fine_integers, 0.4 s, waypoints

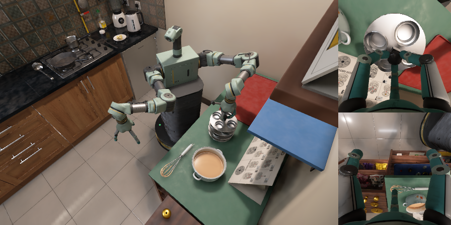R 427 -486 188, 0 0 -100, 0 100 0, 142, tips 0 -82 147, 71 41 147, -71 41 147. L 524 118 181, 0 0 -100, -100 5 0, 26, tips 0 21 146, 18 -10 145, -19 -11 146. Base. Camera 1056 -397 1069, -61 17 -77, 35 94 -6
42652,-48554,18767,-7,-31401,-27,14210,0,-8183,14668,7071,4081,14673,-7071,4081,14673,52367,11842,18105,21648,-22764,-33,2649,0,2134,14598,1803,-1041,14540,-1873,-1071,14556,0,0,0

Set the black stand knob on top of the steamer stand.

42679,-48530,18761,-6,-31396,-2,14210,0,-8180,14669,7068,4079,14675,-7068,4079,14675,52420,11867,18004,21710,-22718,-24,3214,0,2468,14608,2116,-1221,14562,-2187,-1245,14595,-2,6,4
